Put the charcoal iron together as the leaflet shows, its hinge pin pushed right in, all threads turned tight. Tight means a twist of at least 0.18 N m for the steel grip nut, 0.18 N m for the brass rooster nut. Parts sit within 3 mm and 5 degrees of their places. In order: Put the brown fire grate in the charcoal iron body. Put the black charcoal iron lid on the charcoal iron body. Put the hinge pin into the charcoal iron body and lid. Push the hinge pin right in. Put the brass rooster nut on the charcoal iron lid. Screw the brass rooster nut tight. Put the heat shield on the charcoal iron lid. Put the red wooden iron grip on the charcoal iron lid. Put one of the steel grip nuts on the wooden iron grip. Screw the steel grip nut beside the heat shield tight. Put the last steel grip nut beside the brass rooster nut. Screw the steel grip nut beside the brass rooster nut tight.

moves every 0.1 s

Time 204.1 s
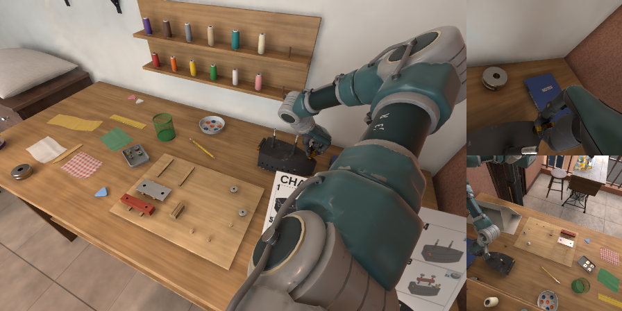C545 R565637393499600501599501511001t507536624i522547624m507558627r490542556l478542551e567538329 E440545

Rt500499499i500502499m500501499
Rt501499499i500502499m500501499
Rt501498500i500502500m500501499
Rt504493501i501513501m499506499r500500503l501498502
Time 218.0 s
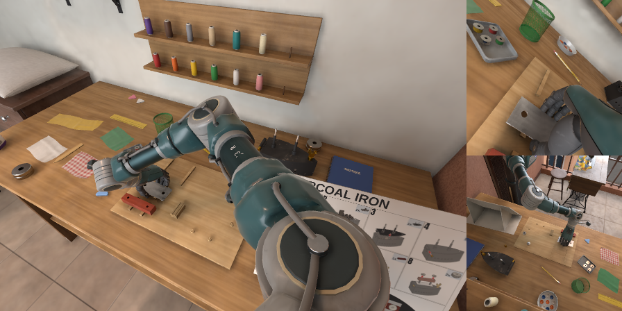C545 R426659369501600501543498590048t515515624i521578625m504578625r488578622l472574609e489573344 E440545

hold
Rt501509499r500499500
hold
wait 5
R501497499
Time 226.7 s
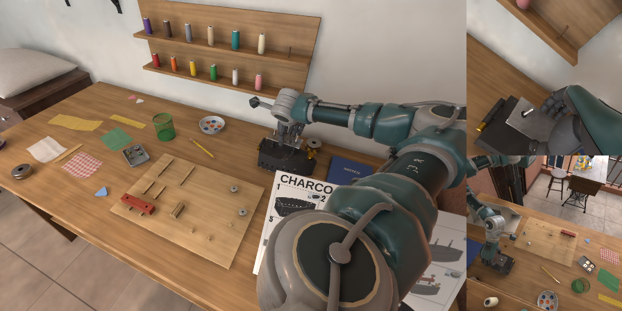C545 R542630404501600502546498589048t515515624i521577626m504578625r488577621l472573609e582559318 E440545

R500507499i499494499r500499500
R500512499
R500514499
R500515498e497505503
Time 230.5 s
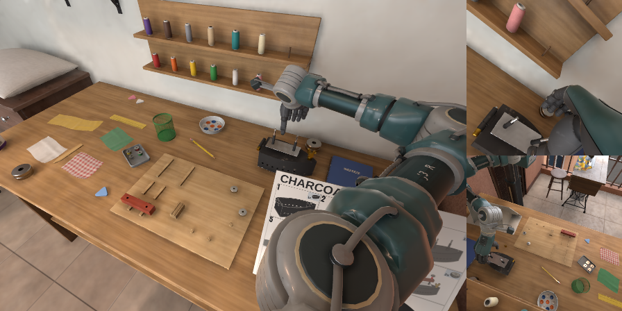C545 R542615403501600502546498589066t515506624i521587626m504588626r488587621l472589609e584560316 E440545

Rt500489500i502510500m501509500r500473490l503481501
Rt500485499i503515499m502515500r502455467l506458489
Rt500486498i502510499m502515500r503462453l507451463
Ri501507498r502481461l504471452
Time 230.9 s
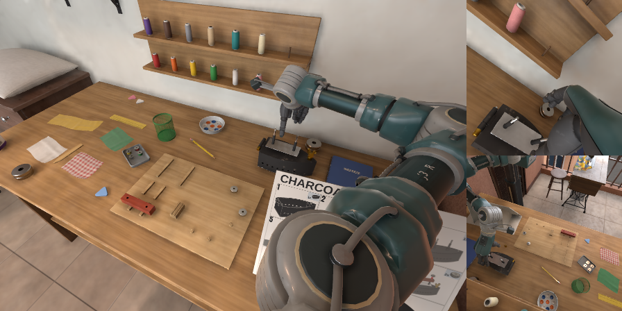C545 R542615403501600502546498589096t515491624i523603625m505602626r489543590l478546597e584560316 E440545

Rl501492465
Rl499503485
Rr500500498l500501496
R496495499502500500500t500505502i500497500m500495500r500501495l500501498
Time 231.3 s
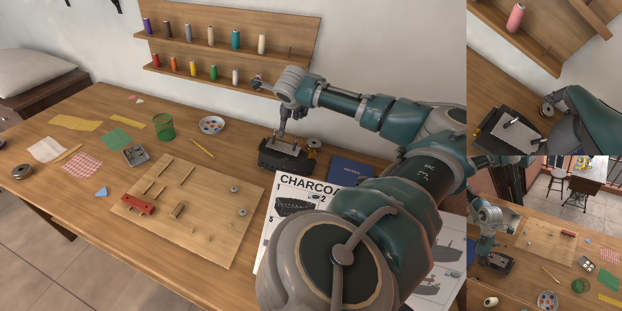C545 R542615403501600502546498589096t515488623i523601626m506606626r490540570l478539561e584560316 E440545

R490488498504500500500t500511502i500492500m500489500
R481486496509500500500t500512501i501492499m500489499
R471490494514500500500t500512500m500489499
R464496493518499500500i500494499m500489500
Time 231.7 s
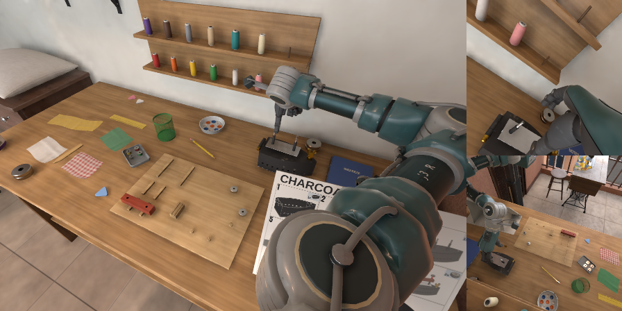C545 R537611403501599510546491588081t515497625i524592626m506595625r490541566l478539560e584560316 E440545

R458499493519499500500i500489500m500488501
R455500492520499501500t500502498i500488500m500488500
R452500490520499503500t500508500i500490500m500495500
R451501488520499504500t500512500i500495500m500495500
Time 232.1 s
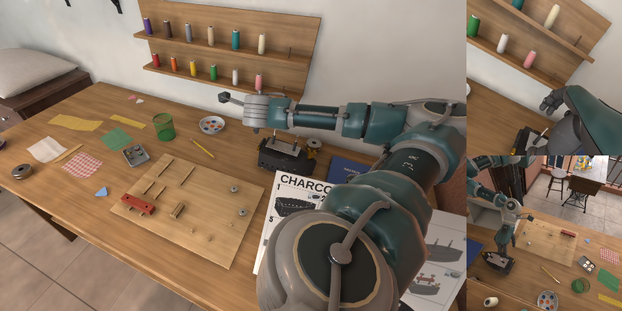C545 R518610401499592539546465582058t515506624i524579625m506580625r490541566l478539560e579559322 E440545

R448501486519499506500t500503500i500499500m500498500
R446501485517498507500t500505500i500496500m500494499r500500498l501500498
R445501483513498508500t500502500i500499500m501498500r500499500l501500500
R445501482508497508500t500505500
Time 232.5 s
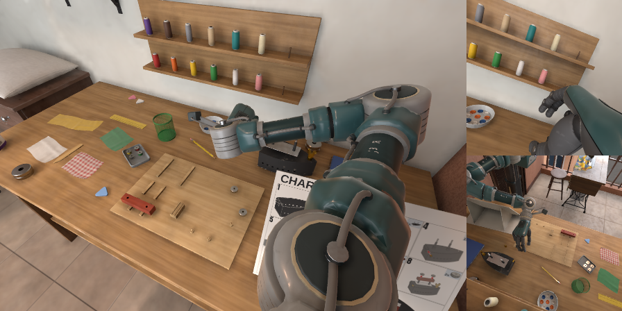C545 R496610396490580560548451573046t515514624i524575625m506575625r490540565l479539559e566559334 E440545

R445500481503497508500i500499500m500499500r500500501
R446499480499497508500i500501500m500501500
R447499478498497507500
R448500476497497507500i500501500m500501500
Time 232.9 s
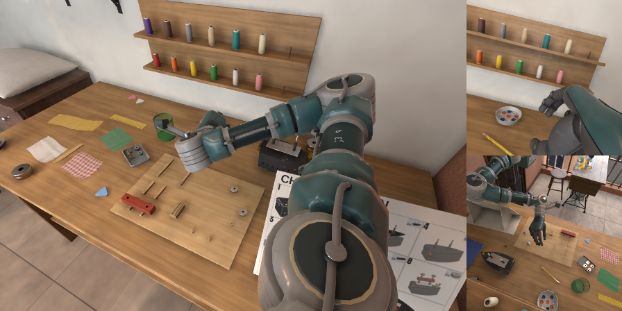C545 R476610389480577560550455574044t515517624i524576625m506576625r490540566l479539560e549559344 E440545

R449500475496497506500e457497516
R450499473493497504500e455494513
R450498472489497502500e454493511
R451498472485498499500e455494507
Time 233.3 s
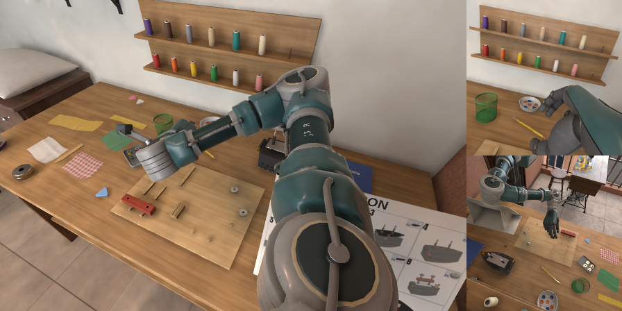C545 R455611379473580554550464579044t515517624i524576625m506576625r490540566l479539560e530558349 E440545

R453497473483498496500e455493504
R457497473482498493500
R460497474482498491500
R463498474482499489500
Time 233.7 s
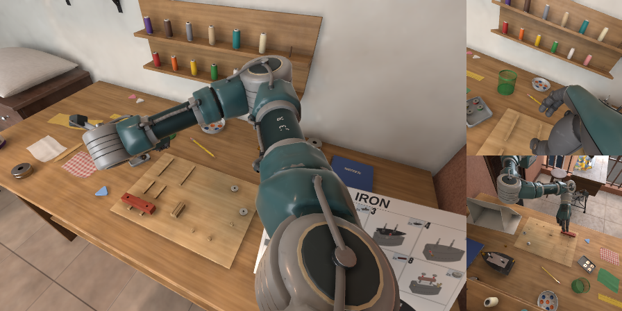C545 R435610366479593530545483587044t515517624i524576625m506576625r490540566l479539560e512554350 E440545

R465499475483500488500
R468507475484500488500e455497492
R470520477485499489500
R477535482488499491500
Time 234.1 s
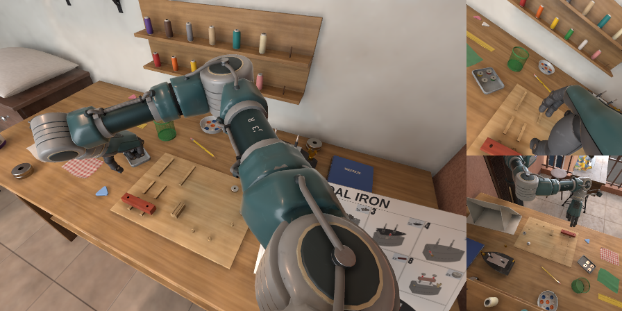C545 R422613356495600507543496590044t515517624i524576625m506576625r490540566l479539560e493554347 E440545

R486548488492500494500
R495551494
R499546497e492519496
R501535498
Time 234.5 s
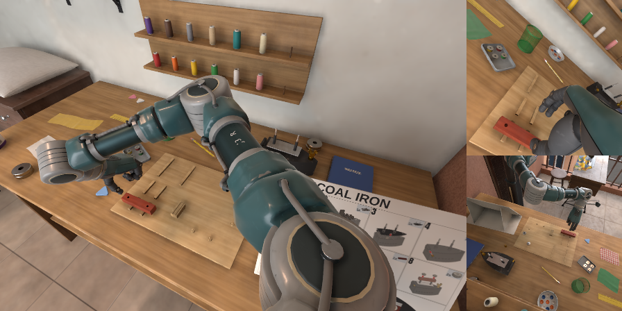C545 R419631352500600500543500590044t515517624i524576625m506576625r490540566l479539560e486562345 E440545

R501526499
R500517499
hold
hold
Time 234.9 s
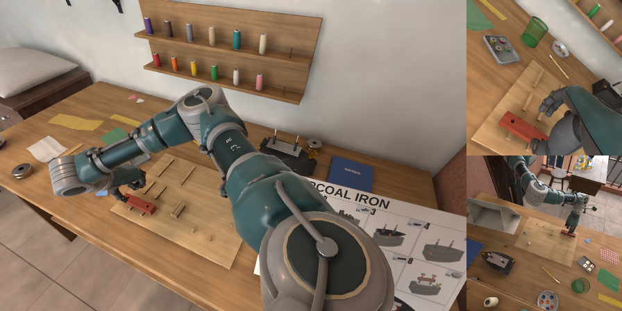C545 R419641353500600500543500590044t515517624i524576625m506576625r490540566l479539560e485566344 E440545

hold
hold
hold
R501499498
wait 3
R501506498
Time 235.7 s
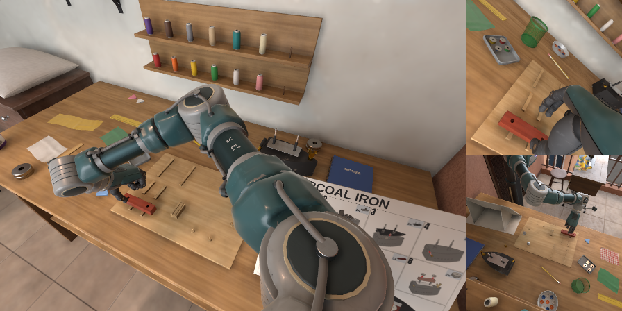C545 R419641352500600500543500590044t515517624i524576625m506576625r490540566l479539560e485566344 E440545

R500513498
R500521498
R499524498
R501525498
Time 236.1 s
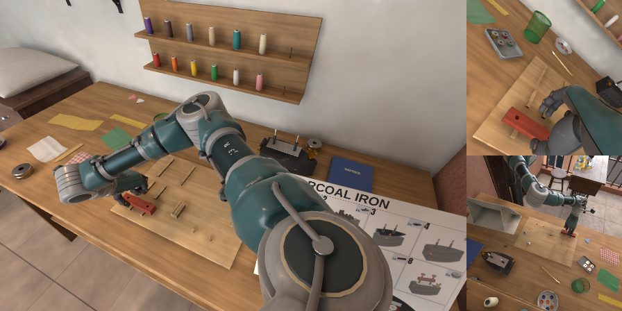C545 R419649352500600500543500590044t515517624i524576625m506576625r490540566l479539560e483570343 E440545

R500521498
R501515499500500500500e495505497
R500509498
hold
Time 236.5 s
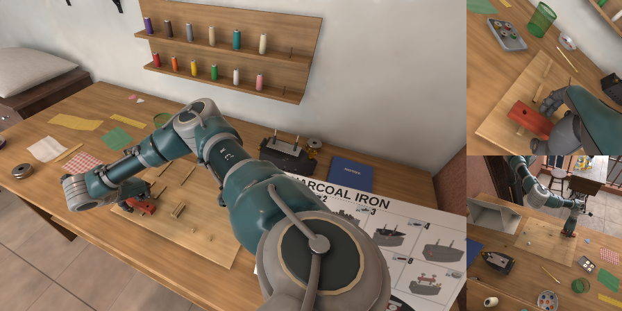C545 R419655352500600500543500590044t515517624i524576625m506576625r490540566l479539560e482573342 E440545

hold
R501499499
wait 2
Rt500505500i500495500m500495500
hold
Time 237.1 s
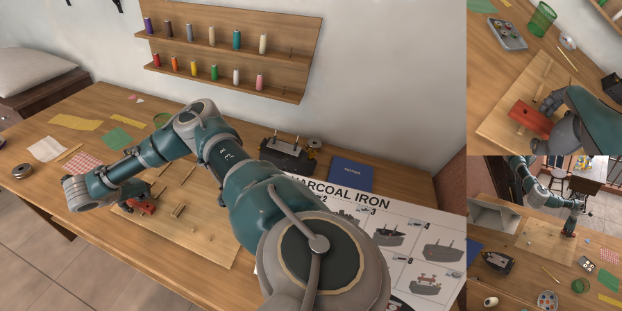C545 R419656352500600500543500590043t515518624i524575626m506576625r490540566l479539560e482573342 E440545

Rt500505500i500495500m500495500
Rt500504500i500495500m500495500
Rt500504500i500495500m500495500
Rt500504500i500494500m500495500
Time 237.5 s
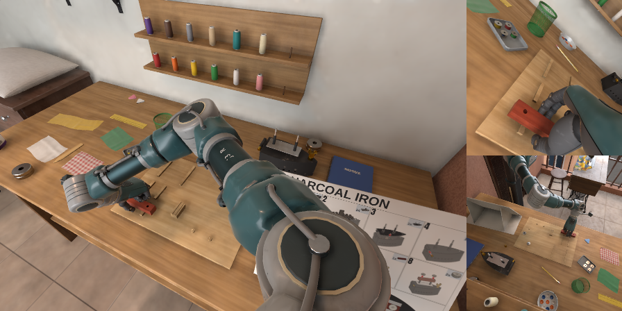C545 R419656352500600500543500590030t515524625i524568626m506569625r490540566l479539560e482573342 E440545

Rt500505500i500494500m500495500
Rt500505500i500494500m500495500
Rt500500499i500499500m500495500
Rt500505499i499497499m500498499l500500499
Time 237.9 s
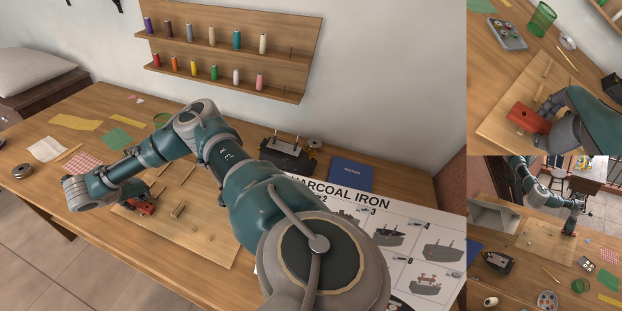C545 R419656352500600500543500590023t515526625i524564626m506564626r490540566l479539560e482573342 E440545

Rt501514497i499494498m500496498r500500497l500500498
Rt502522494i499491497m500493496l500500497
Ri499490497m499492496r500500497
Rt502521494i498489497m499490496r500500497l501500497
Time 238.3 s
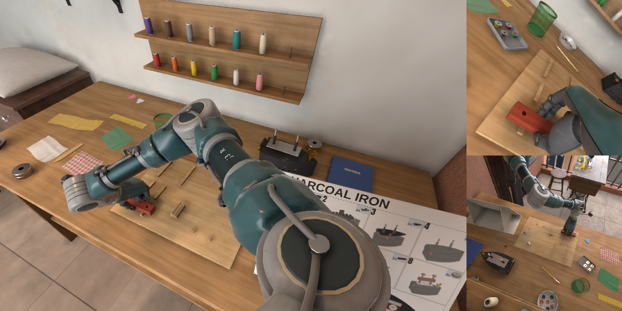C545 R419656352500600500543500590021t515528624i524564626m507564625r490540563l479540557e482573341 E440545

Rr500500497
Rr500500497l501501498
Rr500500497l500500498
hold
R500498499r500501497l500500498
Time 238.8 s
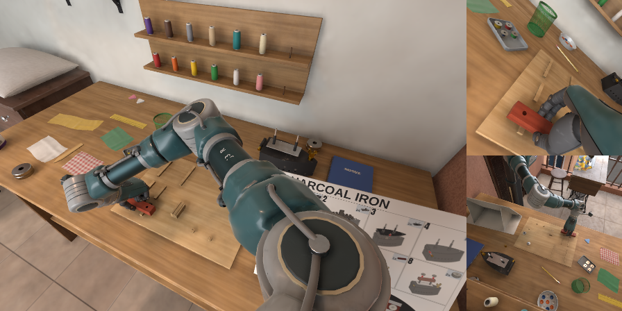C545 R419656352500600500543500590021t515528624i523563626m506564625r490540559l479540554e482573342 E440545

R500496499
R500493499
R501490499i499488496r500501499l500501499
R501486499
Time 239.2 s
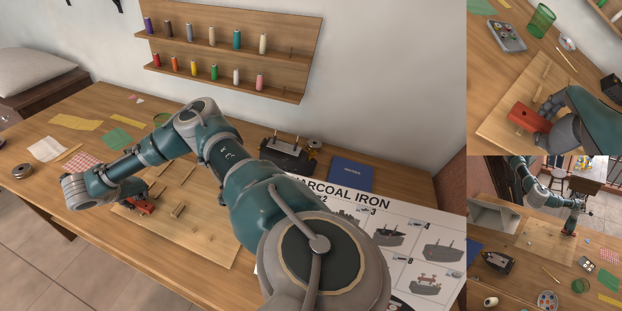C545 R419654352500600500543500590021t515528625i523564626m506564625r490541557l479540552e482572342 E440545

R500484499
R503480501501500501500t502521493r499501499l500501499
R509475506503500503500
R519472514507500506500
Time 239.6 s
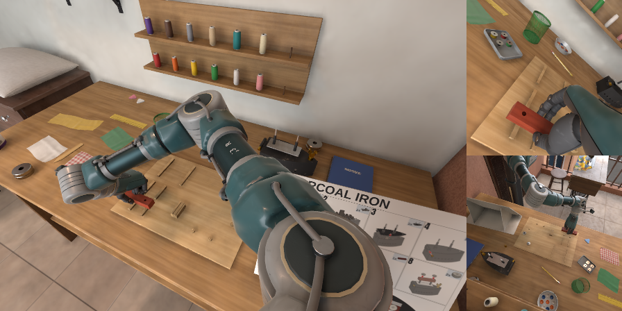C545 R420646353498600502543499590021t515528624i524563626m506564625r490542556l478542551e486568344 E440545

R531474522511500509500
R539477528514501510500e549486514
R543479530515501510500e552488511
R543480530516501509500e551492507
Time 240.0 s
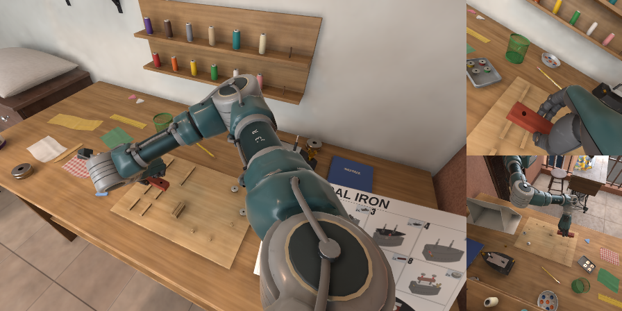C545 R433636365485597519544489589021t515528624i524563626m506564625r490542556l478542551e504563349 E440545

R544481528516501507500e552494504
R545480527515501505500e549495500
R546481527513501503500e550493498
R547481526510501501500
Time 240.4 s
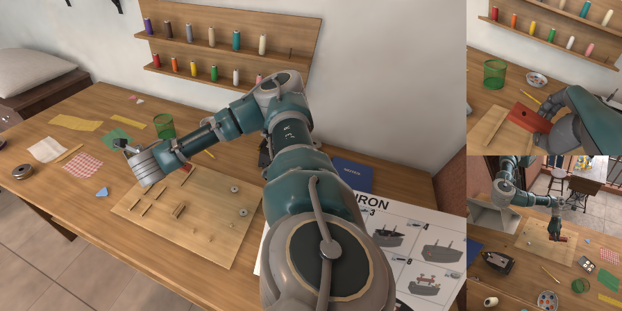C545 R451629378478590539547475585021t515528624i524563626m506564625r490542556l478542551e524561350 E440545

R547481525507502499500
R547479524505502497500
R548480523504502495500
R549480522503502495500
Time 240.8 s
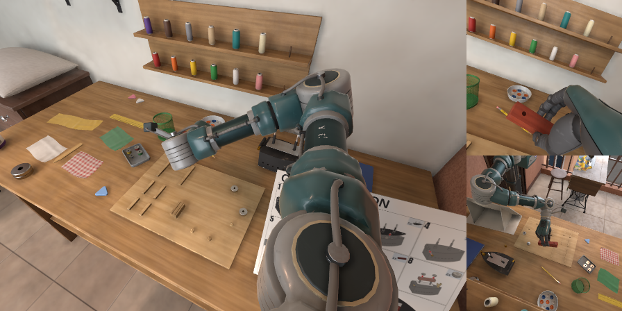C545 R470620388482587546547467581021t515528624i524563626m506564625r490542556l478542551e544559346 E440545

R549481520502502495500
R550481519501502495500
R551480518500502494500
R552480516497502494500
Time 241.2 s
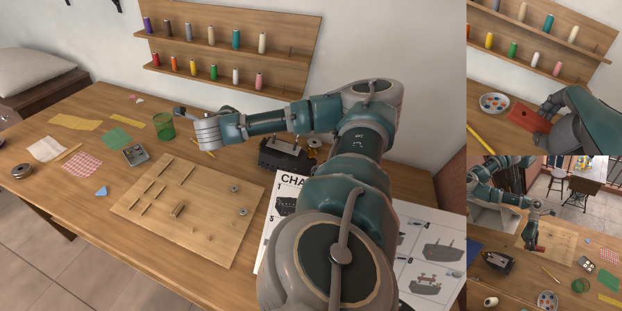C545 R488613396489587547547463580021t515528624i524563626m506564625r490542556l478542551e562559337 E440545

R552480515494502495500
R552480514491502495500
R552479514488502495500
R552479512486501496500e522505477
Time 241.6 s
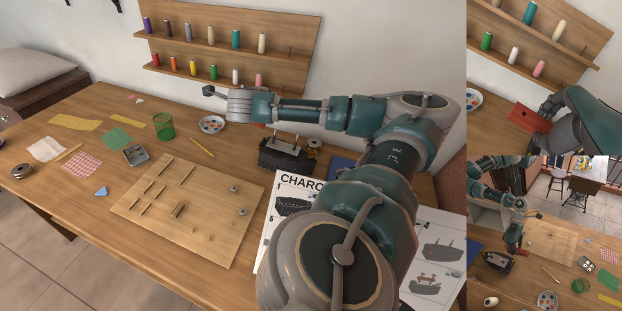C545 R512605403497593536546469583021t515528624i524563626m506564625r490542556l478542551e575559326 E440545

R553479511484501497500e519507479
R554482509483501498500e514503484
R555485508482501499500e509501489
R549498507483500500500
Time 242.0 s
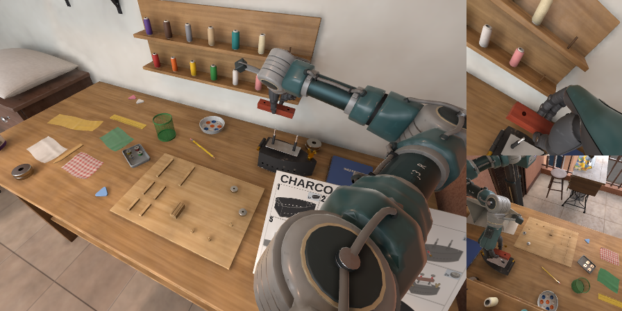C545 R534599407500599514547488588021t515528624i524563626m506564625r490542556l478542551e581562319 E440545

R537517505487500500500
R523532502492500499500
R510534500496500499500
R502527499499500500500
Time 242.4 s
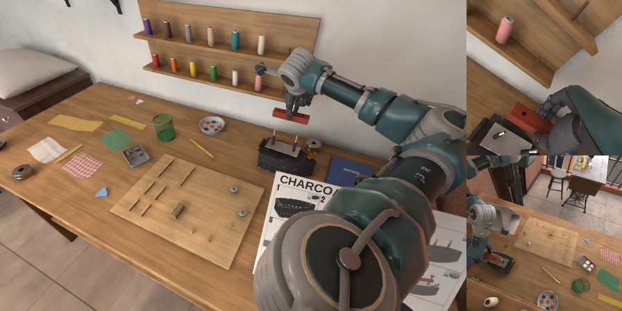C545 R545609408500600500547500589021t515528624i524563626m506564625r490542556l478542551e582562317 E440545

R499519499
R499511499
hold
hold
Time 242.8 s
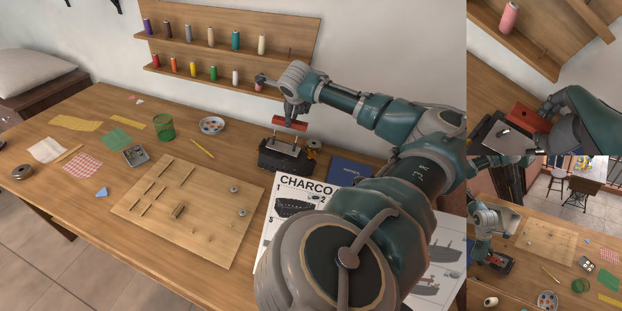C545 R545615408500600500547500588021t515528624i524563626m506564625r490542556l478542551e583562317 E440545

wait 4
R499500499
Rt503521493r500501500
hold
hold
R497499495500501500500
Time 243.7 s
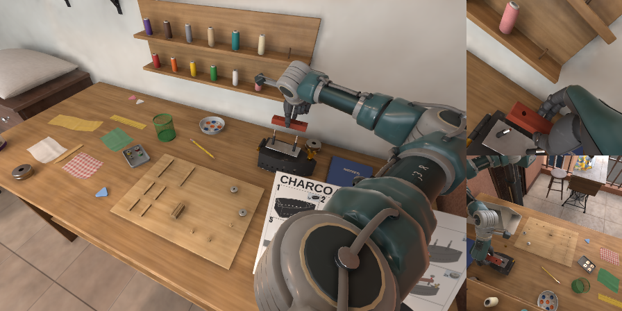C545 R545615408500600500547500588021t515528624i524563626m506564625r490543556l478542551e582562318 E440545

R495500490501501500500
R493502487501502500500e503504496
R494504487501502500500
R495504492
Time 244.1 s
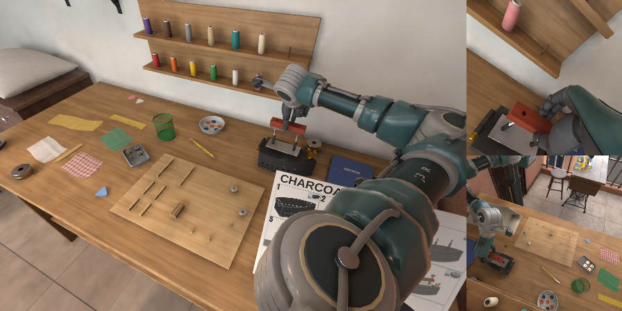C545 R543615404500600501549499587021t515528624i524563626m506564625r490543556l478542551e584562316 E440545

R497503496
hold
R499500499
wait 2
R500500499
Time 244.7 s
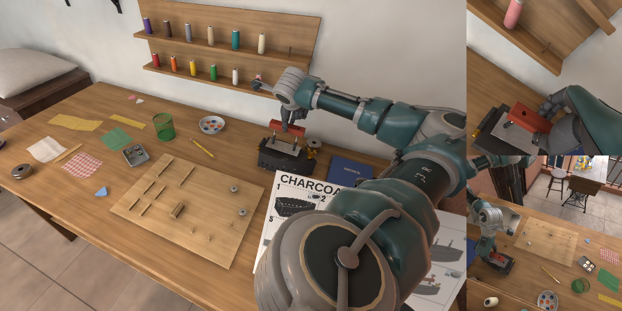C545 R542616403500600501549499587021t515528624i524563626m506564625r490543556l478542551e584562316 E440545

R500501499501500500500
R500502499
R499502498
R499502498
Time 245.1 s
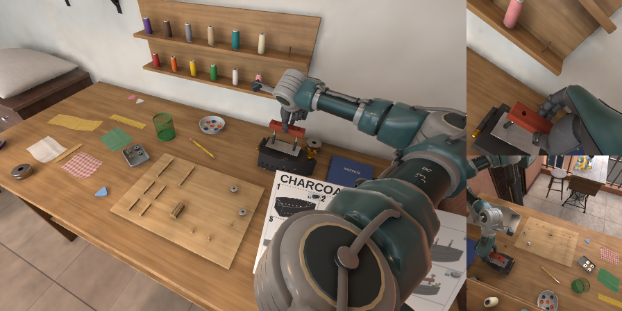C545 R542617403500600502549498587021t515528624i524563626m506564625r490543556l478542551e584562316 E440545

R499502499
R500503499
R500503499
hold
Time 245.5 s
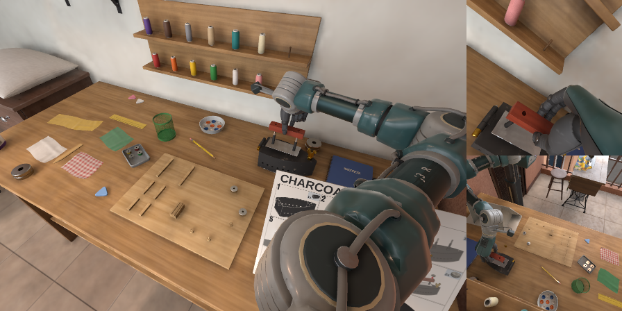C545 R542619403500600502549498587021t515528624i524563626m506564625r490543556l478542551e584562316 E440545

hold
R499499499
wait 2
R499503499
R499507499
R500512499
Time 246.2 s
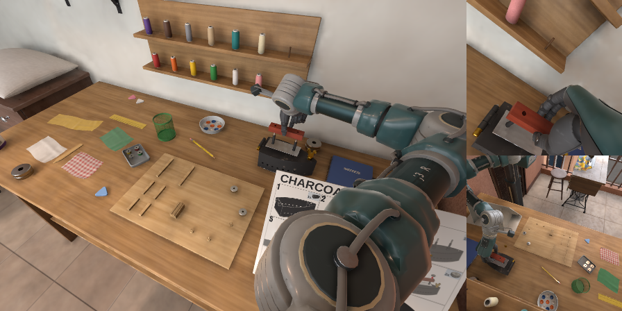C545 R542621403500600502549498587021t515528624i524563626m506564625r490543556l478542551e584562316 E440545

R500514499
R500512499
R499508499
R499503499
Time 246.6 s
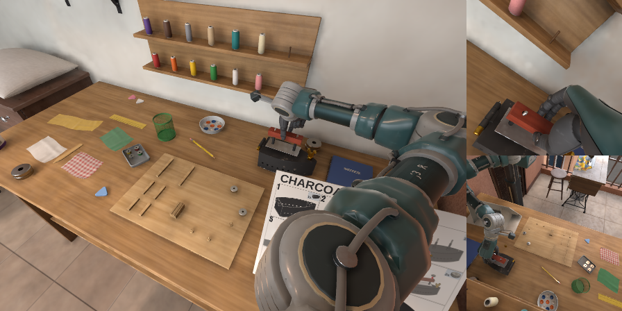C545 R542625403500600502549498587021t515528624i524563626m506564625r490543556l478542551e583562317 E440545

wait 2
Rt502511497i499494498m500495498
Rt499500500i500499500m500499500
Rt500499500i500501500m500501500
Rt500499500i500502500m500502500
Rt500499500i500502500m500502500
Rt500498500i500503500m500503500
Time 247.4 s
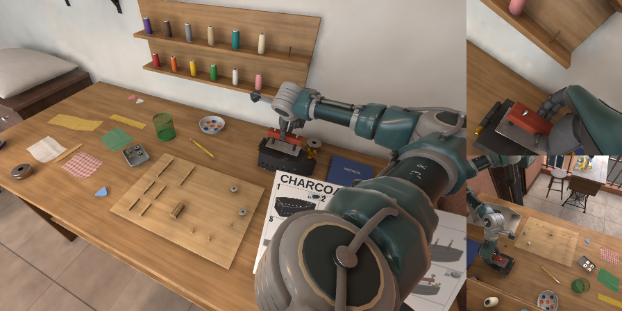C545 R542625403500600502549498587025t515525625i524565626m506566625r490543556l478542551e583562317 E440545

Rt500493500i500509500m500508500r500499504l501498502
Rt500493500i500510500m500508500l500499502
Ri500507500m500506500r500498507l501498506
Rm500503500l500500504
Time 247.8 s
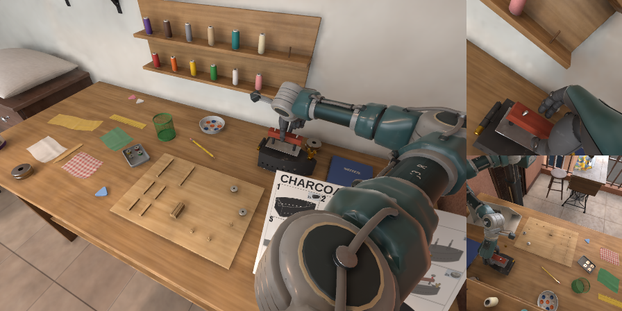C545 R542625403500600502549498587041t514519625i524575626m506574625r490541560l478540554e583562317 E440545

Rr500501503l500499502
Rr500500502l500500502
Rr500500502
Rr500499502
R500498499l501500502
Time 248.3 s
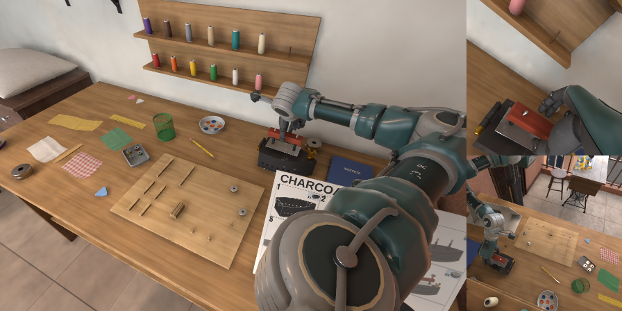C545 R542625403500600502549498587043t514518625i524575626m506575625r490541565l478540558e583562317 E440545

R500494499
R500488498r500500501
R499482498
R499477498
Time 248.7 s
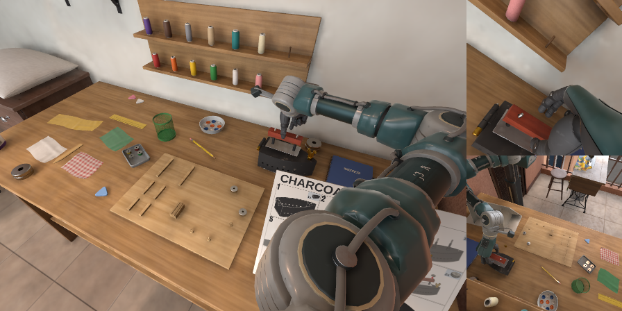C545 R542621403500600502549498587043t515518625i524575626m506575625r490540566l479540559e584562316 E440545

R499473499e499502501
R499473499e499502501
R499477499e499502501
R499484499
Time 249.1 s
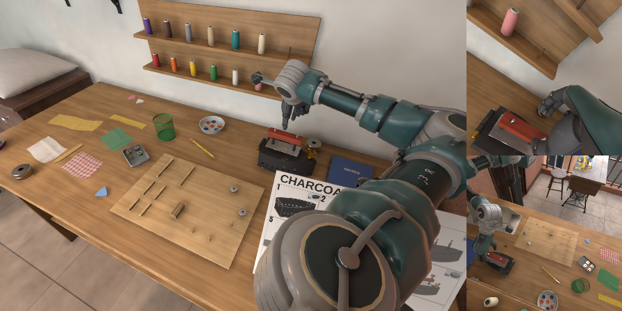C545 R542611403500600502549498587043t515518625i524575626m506575625r490541566l479540559e584562316 E440545

hold
hold
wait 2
R500499499
R500494499e499495501
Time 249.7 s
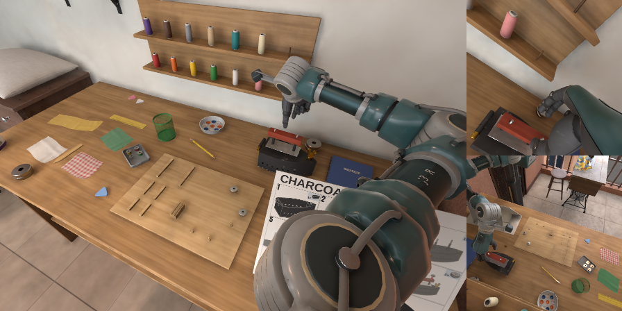C545 R542610403500600502549498587043t515518625i524575626m506575625r490541566l479540559e584562316 E440545

R500486499e499487501
R499478499e498477501
R499475499e499474502
R499476499e498476503
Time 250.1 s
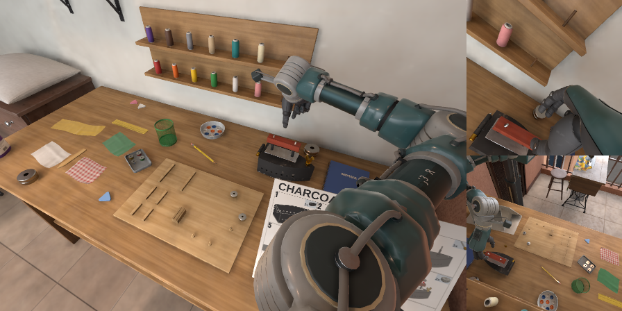C545 R542609403500600502549498587043t515518625i524575626m506575625r490541566l479540559e584563316 E440545

R499482499e499483501
R499490499e500490500
Re500497500
hold
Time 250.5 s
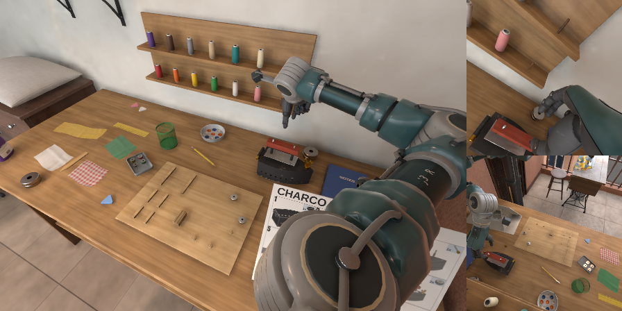C545 R542610403500600502549498587043t515518625i524575626m506575625r490541566l479540559e584562316 E440545

hold
hold
Re499495502
Re499486503
R500500499e499481503
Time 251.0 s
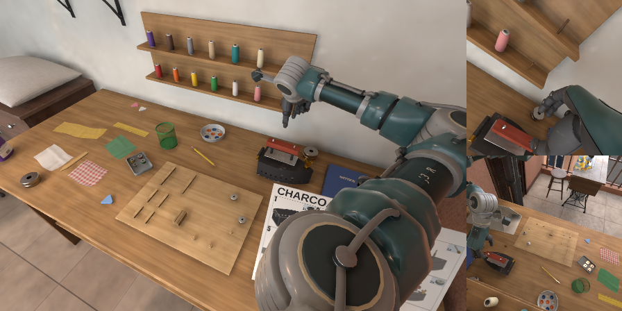C545 R542609403500600502549498587043t515518625i524575626m506575625r490541566l479540559e584560316 E440545

hold
hold
R499500498e496475503
Re496466502
